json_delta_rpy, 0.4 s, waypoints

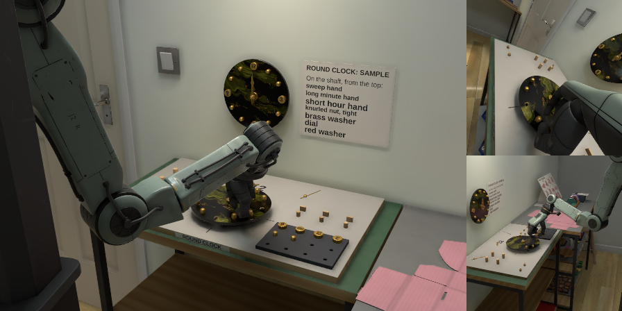R 508 -212 913, 1 0 -100, 87 49 0, 7, tips 22 38 129, 24 75 131, 8 53 89, -14 49 80. Base. Camera -572 -467 1517, 90 22 -38, 23 -97 -2

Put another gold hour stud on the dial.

{"arm": {"position": {"x": -43.6, "y": -144.5, "z": -5.4}, "rotation": {"roll": 0.1, "pitch": 0.1, "yaw": -0.1}, "thumb": {"thumb_x": -0.1, "thumb_y": 0.1, "thumb_z": 0.1}, "index": {"index_x": 0.0, "index_y": 0.0, "index_z": -0.1}, "middle": {"middle_x": 0.0, "middle_y": -0.1, "middle_z": -0.3}, "ring": {"ring_x": 0.0, "ring_y": -0.3, "ring_z": -0.1}}}
